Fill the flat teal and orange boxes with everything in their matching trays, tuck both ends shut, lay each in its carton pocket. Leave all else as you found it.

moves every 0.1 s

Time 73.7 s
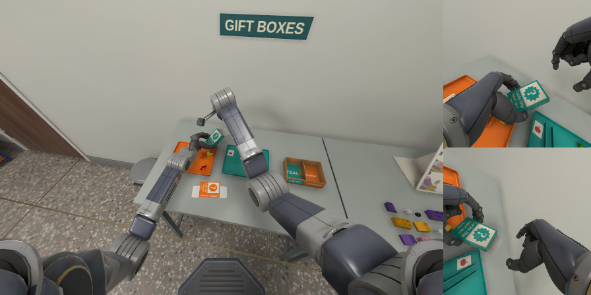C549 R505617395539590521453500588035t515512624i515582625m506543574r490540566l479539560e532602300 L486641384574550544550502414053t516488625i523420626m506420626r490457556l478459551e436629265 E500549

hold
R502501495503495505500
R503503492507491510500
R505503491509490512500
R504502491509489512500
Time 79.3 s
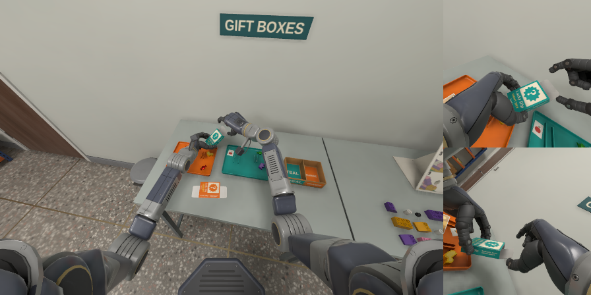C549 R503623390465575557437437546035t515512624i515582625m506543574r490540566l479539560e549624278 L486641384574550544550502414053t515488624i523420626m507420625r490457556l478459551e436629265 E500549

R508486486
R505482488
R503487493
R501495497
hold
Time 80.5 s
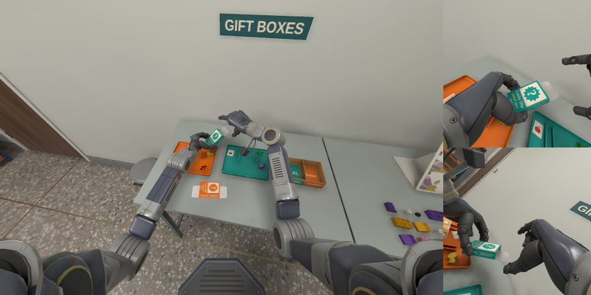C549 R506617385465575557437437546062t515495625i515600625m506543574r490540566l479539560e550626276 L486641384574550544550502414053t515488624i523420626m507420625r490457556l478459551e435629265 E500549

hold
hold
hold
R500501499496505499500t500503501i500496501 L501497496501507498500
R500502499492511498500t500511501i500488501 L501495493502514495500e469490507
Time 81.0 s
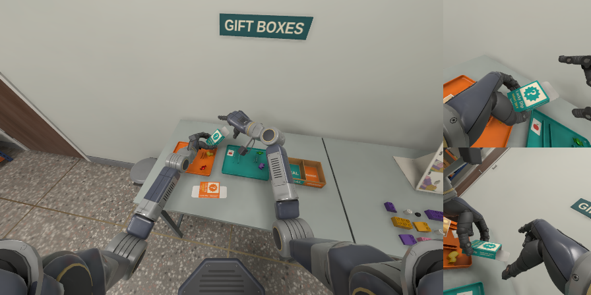C549 R506618385469578555439439551067t515490624i515600626m506543574r490540566l479539560e549626276 L487640383578548539544502410053t515488624i523420626m507420625r490457556l478459551e433629265 E500549

R500503498491512498500i500488500 L498496490502516495500e461486509
R501504498491511499500t500511500 L497499488502516495500e469488506
R502505498491511499500t500509495i500491488 L499500487502515495500e482493503
R503507499491513499500t500511489i501488482 L502499485501517494500e493497502
R505510498488516500500t500512483i501490484 L504498480501522492500
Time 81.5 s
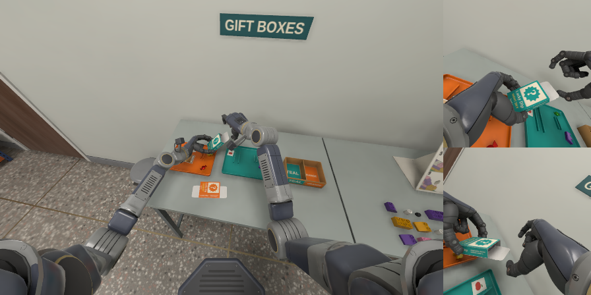C549 R507622384482587546453452574036t516510617i516579611m506543574r490540566l479539560e546625276 L487640375591539514515501401053t515488624i523420626m507420625r490457556l478459551e421624267 E500549

R506513498486518502500t501510486 L503498477501525491500
R505515498486519503500t500505492i500497498 L503498476501526490500
R505517498485519503500t500503497i500497500 L504500477500527490500
R507518498485519505500t500502499i500499500 L504502478498527490500
R507520499486520506500t500506499i500496499m500500499r500500499l500500499 L504503481497525492500
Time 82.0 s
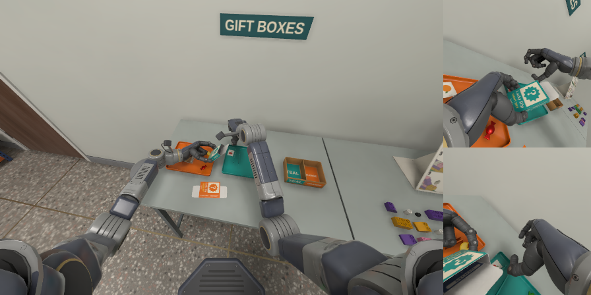C549 R511632383488596525486474595026t516518606i516575607m506543574r490540566l479539560e540624277 L489640362592521468467502406053t515488624i523420626m507420625r490457556l478459551e422620276 E500549

R507522498487520507500t500501500i500499500m499500500r500501500l501500500 L504503487498520494500
R507524498488519508500t500503500i500496499m500500499r500500499l500500499 L502502492498514495500
R507526498488519510500t500499501i500501501m500500501r500500501l500500501 L501501496499507498500
R506527498490518510500
R504526497492514508500 L501499498
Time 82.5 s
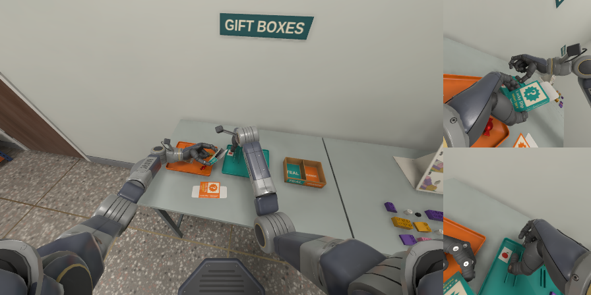C549 R514646382478597509523496597023t516520607i517573608m506543574r490540566l478539560e537622278 L489641359586516452451502413053t515488624i523420626m507420625r490457556l478459551e425614287 E500549

R503521498495510506500 L501499498500500500500
R502510499
R501502499
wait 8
L501499498
hold
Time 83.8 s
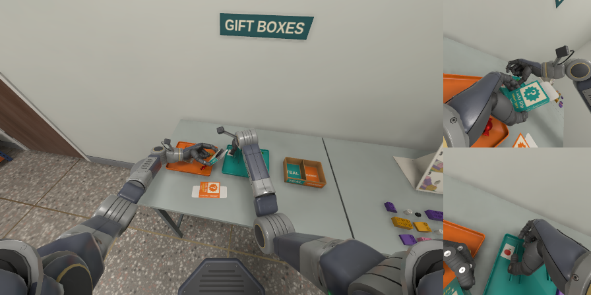C549 R514650382475597508529500596023t516520607i517574608m506543574r490540566l478539560e536623278 L490641359586516452451502413053t515488624i523420626m507420625r490457556l478459551e425614287 E500549

hold
hold
R498507499
R495514499
R494516498
R495515499500501500500 Lt502489499m500508498
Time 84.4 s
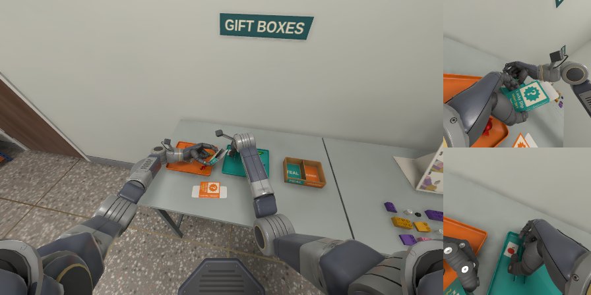C549 R512655382475597508529500596023t516520607i517574608m506543574r490540566l478539560e536623277 L490641359586516452451502413053t515488624i523420626m507420625r490457556l478459551e425615287 E500549

R496514499
R498512499
R500510498 Lt500489499
R501510498
R501510498
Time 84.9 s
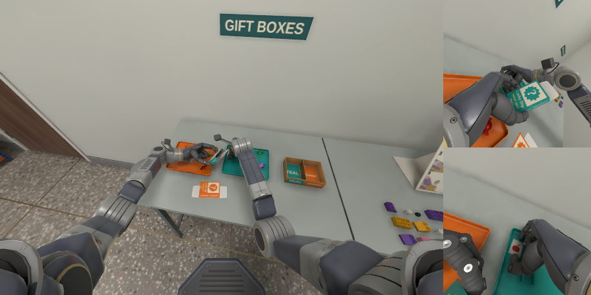C549 R511660382475596510530498595023t516520607i517573607m506543575r490540566l478539560e536624277 L490641359586516452451502413053t517488624i523420626m507421625r490457556l478459551e425615287 E500549

hold
hold
Ri499501501 Lt499489499
hold
R501508497
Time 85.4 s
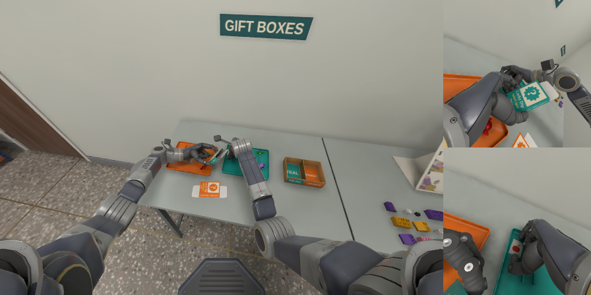C549 R511660383476596511530497595023t516520607i517573607m506543575r490540566l478539560e536624277 L490641359586516452451502413053t516488624i523420626m507421625r490457556l478459551e425614288 E500549

R501501497i499502502
R501494498
R501486499
R501482499
R501487498i500499499
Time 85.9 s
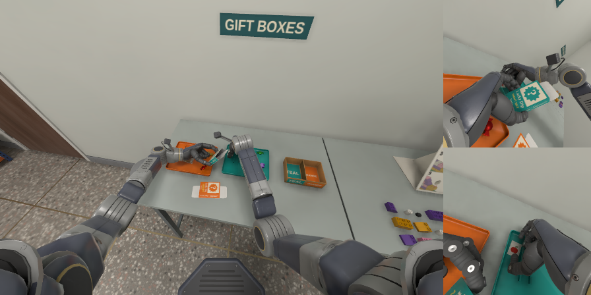C549 R511656381475597508530500595024t516520607i516575609m506543575r490540566l478539560e536623277 L490641359586515452451502413053t516488624i523420626m507421625r490457556l478459551e425614286 E500549

hold
R500498499
hold
Lt499490499
hold
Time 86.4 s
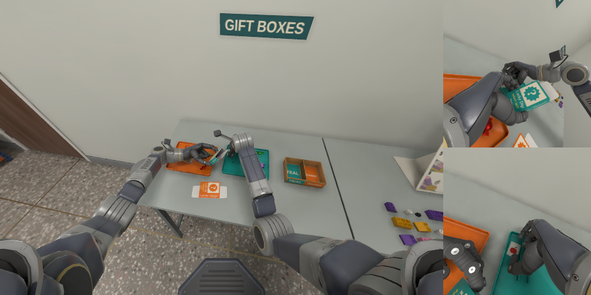C549 R511654382475597508530500595024t516520607i516574608m506543575r490540566l478539560e536623277 L490641359586515452451502413053t516488624i523420626m507421625r490457556l478459551e425615287 E500549

R501499499498500501500
R501500500492500502500
R501500501486499502500
R500499501484499503500
R500499500484500503500
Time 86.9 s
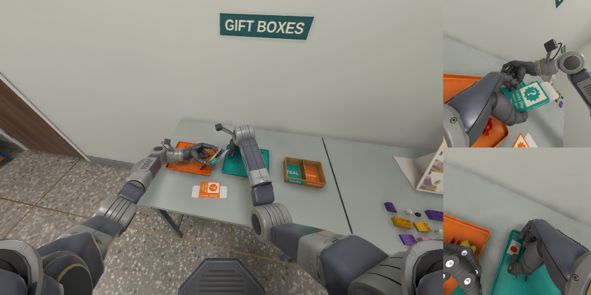C549 R511655381472596491529518594024t516520607i516574608m506543575r490540566l478539560e534617285 L490641359586516452451502413053t515488624i523420626m507421625r490457556l478459551e425615287 E500549

R500500500485500503500
R501500500486499503500
R501502500487499502500
R500505499491500502500
R501509499496500501500
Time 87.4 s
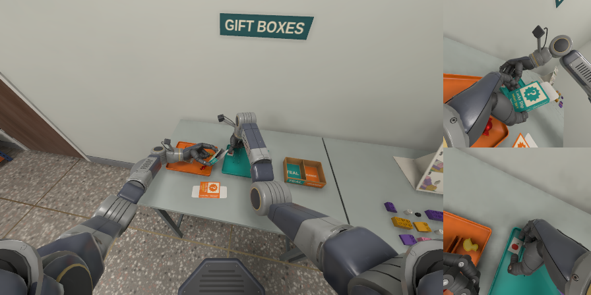C549 R511655381468589468527541587023t516520607i517573607m506543575r490540566l478539560e534606297 L490641359586516452451502413053t515488624i523420626m507421625r490457556l478459551e425615287 E500549

R501512497498500500500
R501510498
Ri499506502
Ri499507502
Ri498508502
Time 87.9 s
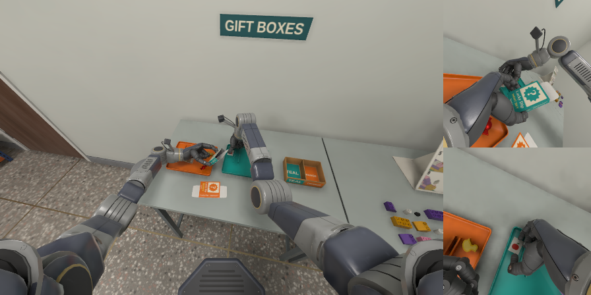C549 R511656382468589469527540587021t516520607i517569606m506543574r490540566l478539560e534606298 L490641359586516452451502413053t515488624i523420626m507421625r490457556l478459551e425614288 E500549

Ri498509503
R501506497i498510503
R501498497i498510503
R501493497499500500500i498509502
R501490497506500498500i499504500
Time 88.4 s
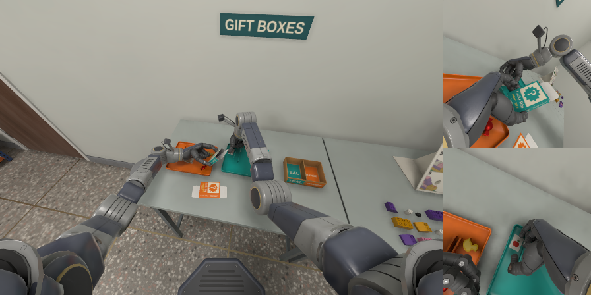C549 R511654381469590469527540588026t516520607i515580609m506543575r490540566l478539560e534606296 L490641359586515452451502413053t515488624i523420626m507421625r490457556l478459551e425614286 E500549

R500492493512500496500i500498499e495519479
R500496491514500495500i501495499
R500499493514500495500i501495499
R500501494515500495500
R501501495513500496500
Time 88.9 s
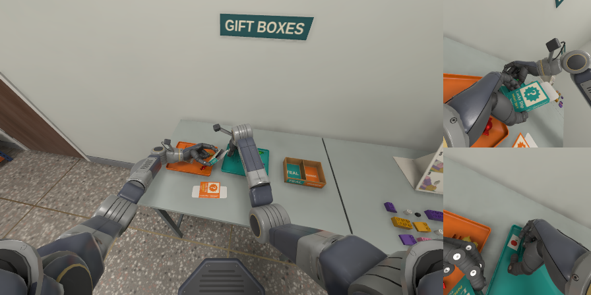C549 R511654379477597494530512595024t516520607i516575608m506543575r490540566l478539560e533618283 L490641359586515452451502413053t515488624i523420626m507421625r490457556l478459551e425615287 E500549

hold
hold
R500499499
hold
Rt499493504i499507504
Rt499492505i499508505
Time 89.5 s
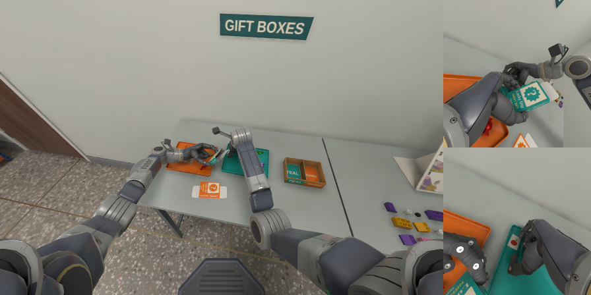C549 R511654379478598497530510595029t516517609i516578611m506543575r490540566l478539560e534620280 L490641359586516452451502413053t515488624i523420626m507421625r490457556l478459551e425615287 E500549

Ri499506504
hold
hold
Rt500499501
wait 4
R499497498503502500500t500497505i500506509
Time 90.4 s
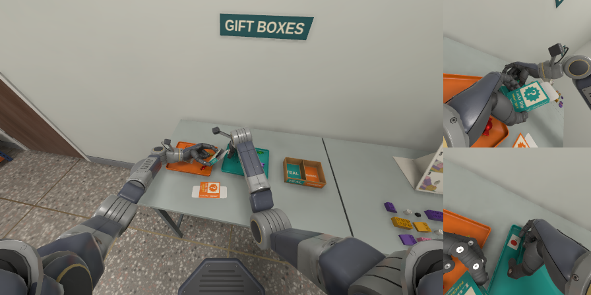C549 R511654379478598498530509595037t515511613i515582614m506543575r490540566l478539560e534620280 L490641359586515452451502413053t515488624i523420626m507421625r490457556l478459551e425615287 E500549

R498495498505503500500t500492511i500509512
R498497497504502500500t499493510
R500499498t499495506i500503504
Rt501498502i500501501
Rt501498501
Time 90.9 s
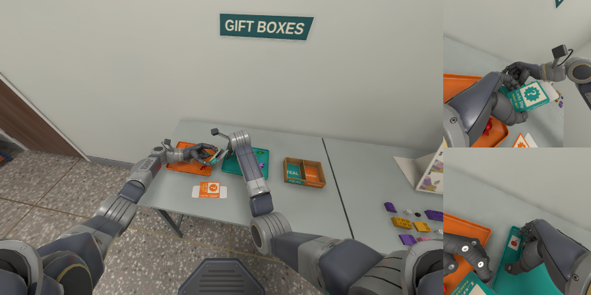C549 R510653379478598503533505594050t515503625i515592625m506543575r490540566l478539560e534622278 L490641359586515452451502413053t515488624i523420626m507421625r490457556l478459551e425615287 E500549

hold
Lt501489500
hold
hold
hold
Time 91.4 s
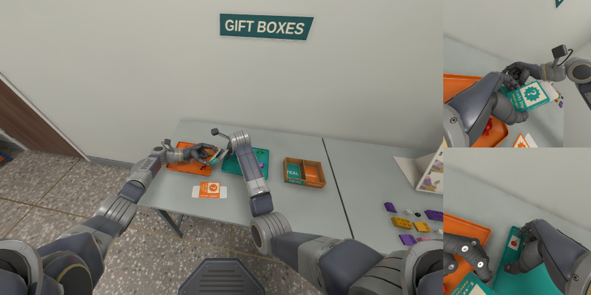C549 R510653379478598503533505594052t516501625i515592625m506543575r490540566l478539560e534622278 L490641359586516452451502413053t516488625i523420626m507421625r490457556l478459551e425615287 E500549

R501503499
R501507499
R501508499
R501506499
R501504498
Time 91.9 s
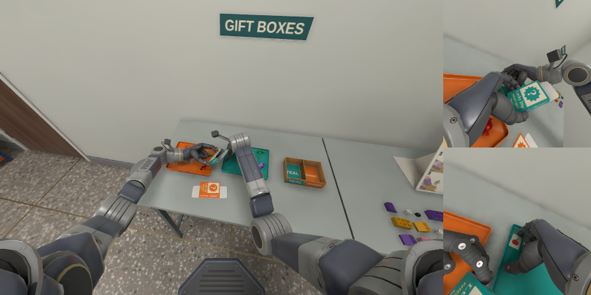C549 R510656379478598503533505594052t516501625i515592625m506543575r490540566l478539560e534622278 L490641359586516452451502413053t516488625i523420626m507421625r490457556l478459551e425615287 E500549

hold
R500500499
hold
R500500499
R499500496
R497500492
R497500490i500499500
